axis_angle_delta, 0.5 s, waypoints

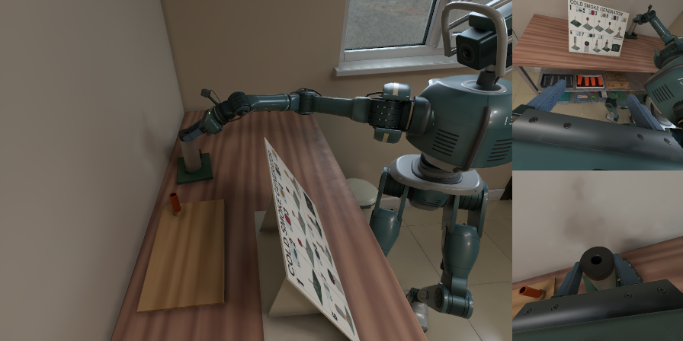R 227 -834 165, 30 -82 -49, -94 -35 0, 56. L 380 241 313, 12 -85 -52, -99 -16 4, 110. Base. Camera 971 -263 644, -74 -33 -58, -37 93 -5

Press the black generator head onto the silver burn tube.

right position: 0.1 -0.5 -0.7; rotation: 0.86 0.51 0.00 0.5; gripper: 4.6
left position: 0.1 -0.6 0.1; rotation: 0.98 0.20 0.01 0.4
base: 0.0 0.0 0.0
